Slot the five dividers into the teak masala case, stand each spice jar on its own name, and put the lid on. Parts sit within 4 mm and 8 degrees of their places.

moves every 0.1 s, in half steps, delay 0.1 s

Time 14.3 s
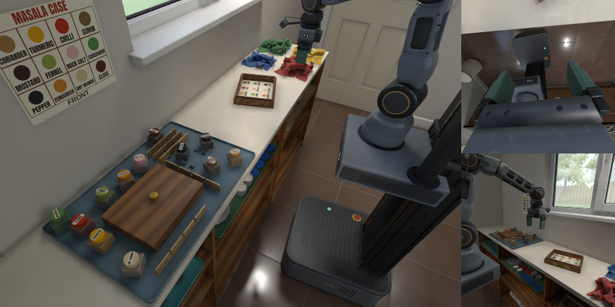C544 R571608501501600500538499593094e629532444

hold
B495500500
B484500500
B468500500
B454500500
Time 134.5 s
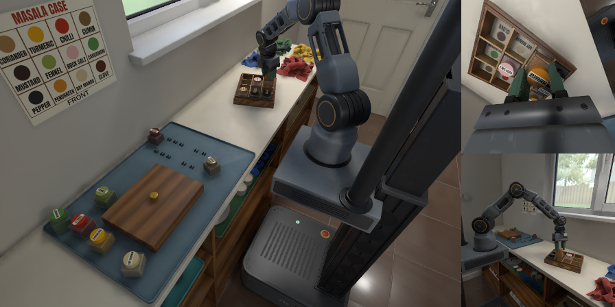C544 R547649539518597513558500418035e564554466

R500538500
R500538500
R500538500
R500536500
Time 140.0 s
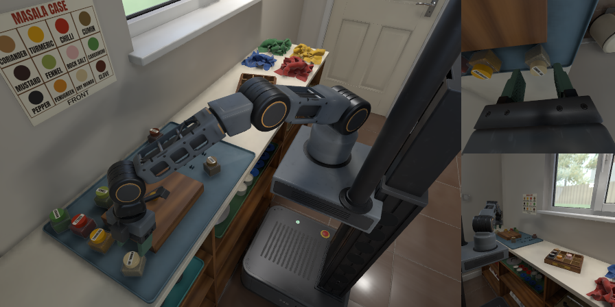C544 R443656328492598481592500461052e518585378

R492508490498500501500
hold
hold
hold
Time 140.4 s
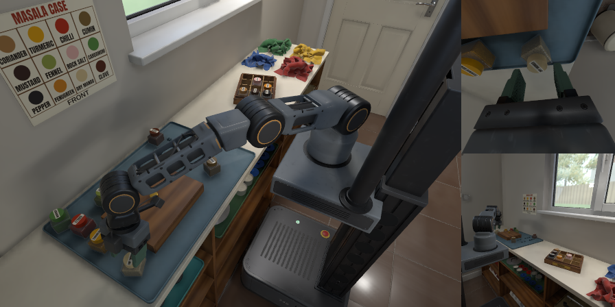C544 R441658324491598480592500461052e517592376

R500506500
R500512500500500500495
R500520500
R500524500500500500493
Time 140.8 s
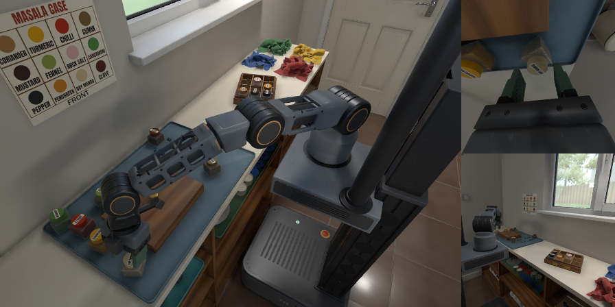C544 R441660324491598480592500461052e517593376

R500524500
R498516499
R500508500
R500504500500500500481
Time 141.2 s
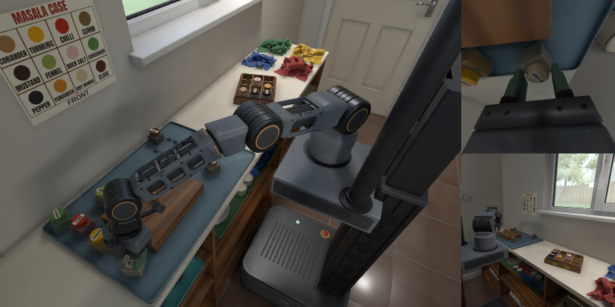C544 R441664324491598480592500461045e516596376

hold
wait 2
R500498500
R500490500
R499478502
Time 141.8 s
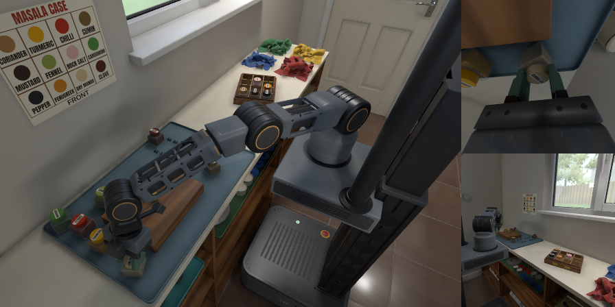C544 R441664324492598480592500461035e516596376

R499460502
R501444504
R508434515
R516436531
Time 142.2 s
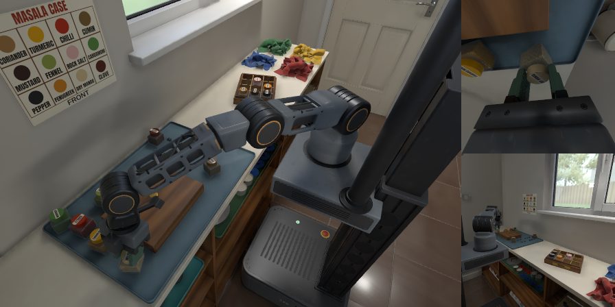C544 R441657324491598480592500461035e517592376

R528450557
R537466583500502500500
R548480604
R555488617501502498500
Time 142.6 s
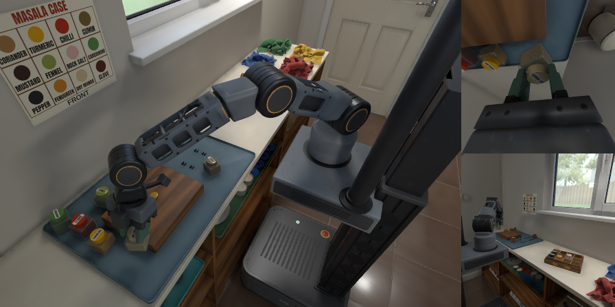C544 R446646335491597479592500461035e522572383

R559494624501502498500
R559494624502504499500
R559494624
R557496624502502499500
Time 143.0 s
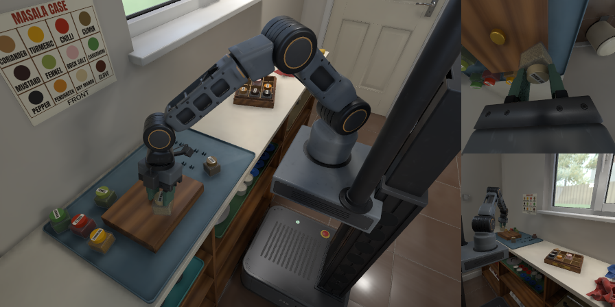C544 R458644360490597479591500459035e532553396

R557496624501502498500
R557496624
R557496624500502500500
R557498624500504500500
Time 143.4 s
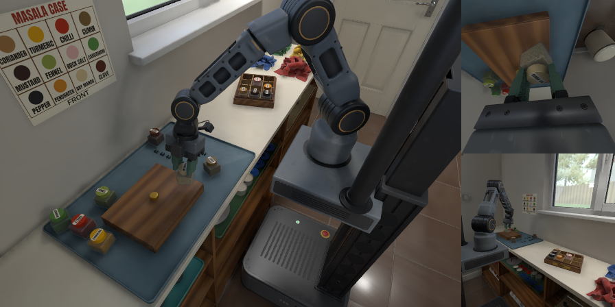C544 R472643389490597479591500458035e544541410

R557500624
R557500624502502499500
R555500623502502499500
R555500623
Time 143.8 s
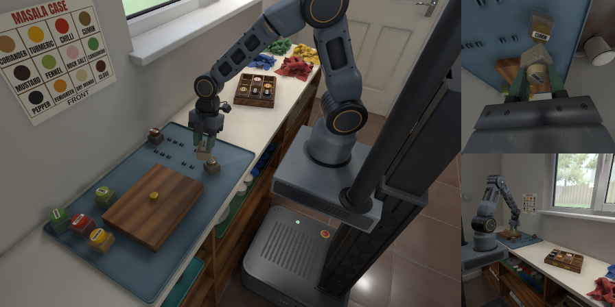C544 R484643414489597480590501455035e553537419

R557500626501502498500
R557500626501504498500
R557500626
R557500626502502499500
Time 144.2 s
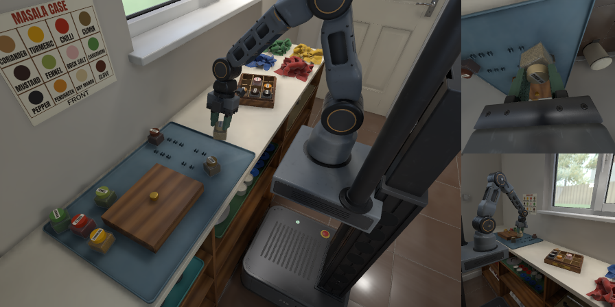C544 R495642437489597480589500454035e558536424

R557500626502502499500
R557500626501502498500
R557500626501502498500
R556502627501504498500
